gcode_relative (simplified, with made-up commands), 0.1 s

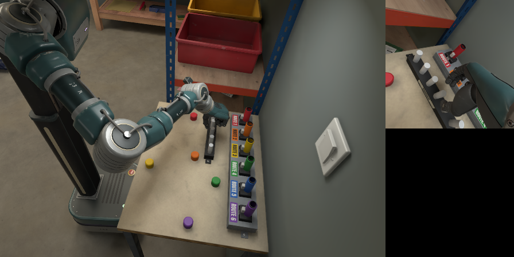R 558 -41 95, 0 0 -100, 91 40 0, 38, tips 14 20 124, 23 73 125, 7 73 125, -10 40 66, -21 39 60. Base. Camera 442 -678 786, 4 66 -75, 100 2 7

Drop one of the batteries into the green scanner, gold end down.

G91 G1 X0.1 Y0.0 Z-2.3 A0.0 B0.0 C0.0 S37.5
M100 (thumb) 0.4 1.9 0.0
M100 (index) 0.0 -1.0 0.0
M100 (middle) 0.0 -1.5 0.0
